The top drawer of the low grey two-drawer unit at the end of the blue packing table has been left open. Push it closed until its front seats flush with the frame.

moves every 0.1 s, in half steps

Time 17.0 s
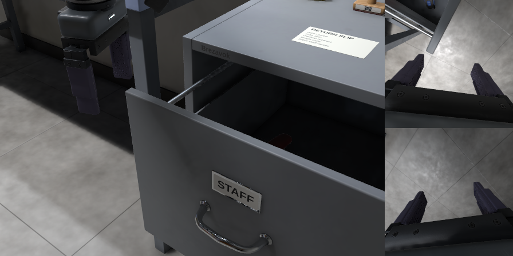C536 R440571285504600504530502405094e350512288 L468576378500600500469500405094e443477442

L500500500500500500460
L499496491501498494460
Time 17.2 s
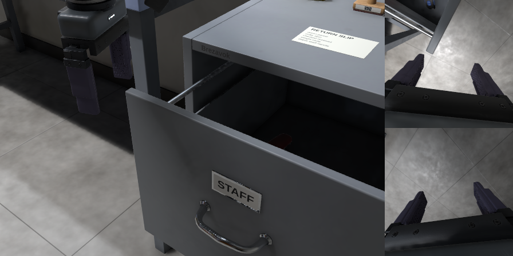C536 R440571285504600504530502405094e350512288 L468576378500600500469500405094e443477442

L497490475504496488460
L500494458506494481500
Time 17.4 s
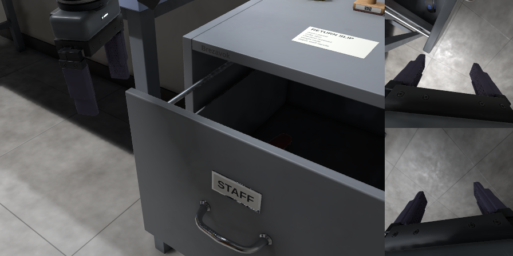C536 R440571285504600504530502405094e350512288 L468574374507600501471503404083e443478441

L510500440508494473460
L526508436507492468460
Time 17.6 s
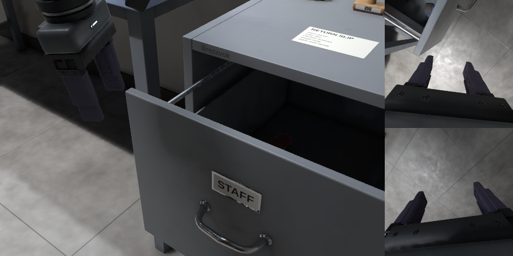C536 R440571285504600504530502405094e350512288 L470575367518598505474509404054e442483437

L543518439509490467460
L556526451510488469460
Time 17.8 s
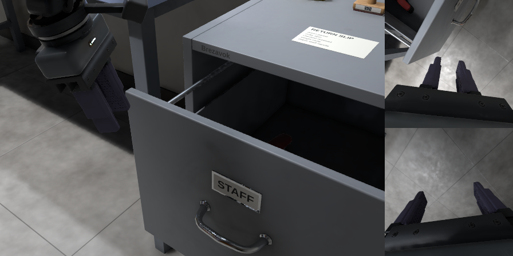C536 R440571285504600504530502405094e350512288 L474577362527596508478514403032e441489431

L565532457510488469468
L573534469510488469500
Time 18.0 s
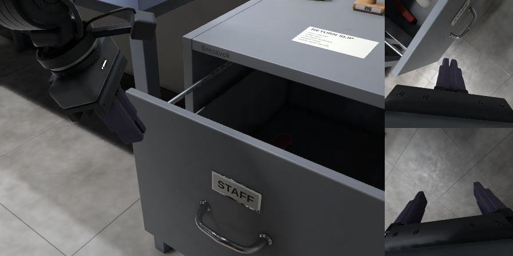C536 R440571285504600504530502405094e350512288 L481580357537592513485520403003e445491426

L578536475507488468500
L580534486508488470500
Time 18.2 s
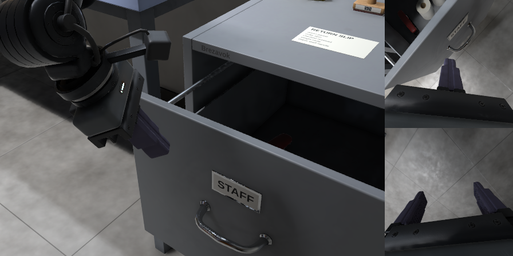C536 R440571285504600504530502405094e350512288 L491585354549585520494526404000e451491419

L580528496508488473500
L565520509505492479500
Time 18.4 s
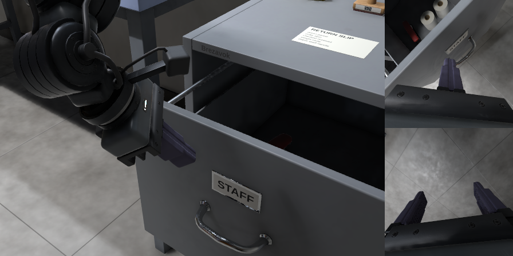C536 R440571285504600504530502405094e350512288 L499588353556579525501529404000e456491412

L546510524502496489500
L535504537
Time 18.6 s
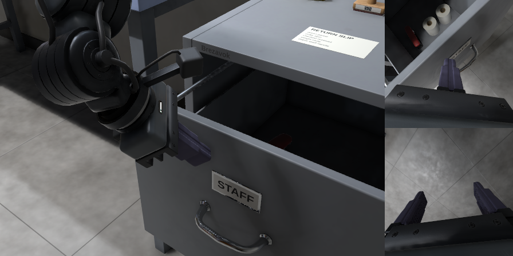C536 R440571285504600504530502405094e350512288 L504589356558577526503529404000e458490410

L532500543501500497500
L538500552
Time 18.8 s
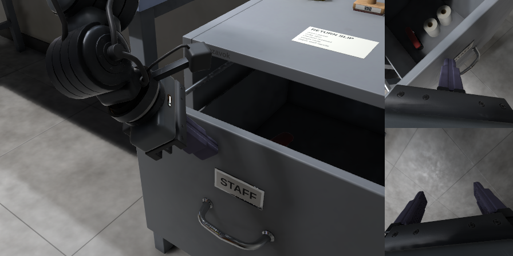C536 R440571285504600504530502405094e350512288 L506589359558577525503529404000e458488412

L554500572
L561500582
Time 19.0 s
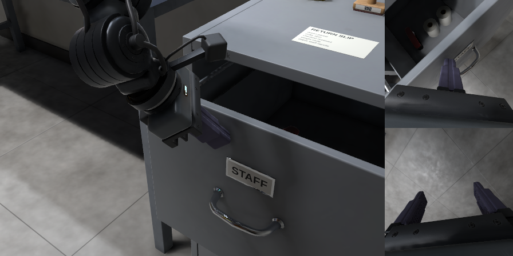C536 R439571285504600504530502405094e350512288 L512589367558577525503529404000e459485415

L564498585503498498500
L558498577
